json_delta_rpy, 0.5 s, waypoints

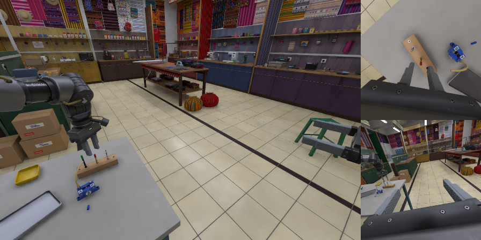R 481 -381 287, 78 63 -7, 63 -77 5, 110. L 636 367 107, 2 0 -100, -98 21 -2, 34. Base. Camera 143 -2 500, 89 -1 -46, -1 -100 0

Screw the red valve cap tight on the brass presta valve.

{"right": {"position": {"x": -0.8, "y": 0.1, "z": 0.4}}, "left": {"position": {"x": -52.8, "y": -9.6, "z": 67.2}, "rotation": {"roll": -4.3, "pitch": -17.6, "yaw": 23.4}}}
